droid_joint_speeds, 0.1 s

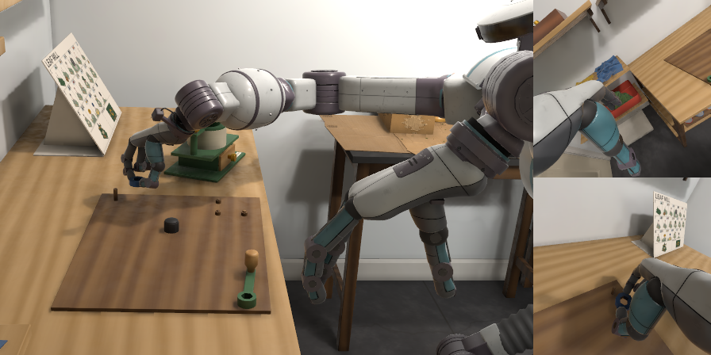R joints 114 40 -76 92 42 -87 105, 931 -216 56, 23 20 -95, 63 -77 0, 18, tips 25 32 133, 25 84 135, 9 56 78. L joints 37 75 43 112 81 -100 12, 546 602 289, 0 0 -100, -100 0 0, 119, tips 21 13 152, 30 -130 154, 6 -130 154. Torso joints 285. Base. Camera 714 1248 665, -5 -93 -37, -100 4 5

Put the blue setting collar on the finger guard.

[0.07, 0.41, 0.12, 0.26, 0.29, 0.07, -0.33, 0.97, 0.000, 0.000, 0.000, 0.000, 0.000, 0.000, 0.000, 0.000, 0.000, -0.01, -0.01, -0.01, 0.01, -0.01, 0.00, 0.01, 0.00, 0.000, 0.000, 0.000, 0.000, 0.000, 0.000, 0.000, 0.000, 0.000, 0.008, 0.000, 0.000, 0.00]
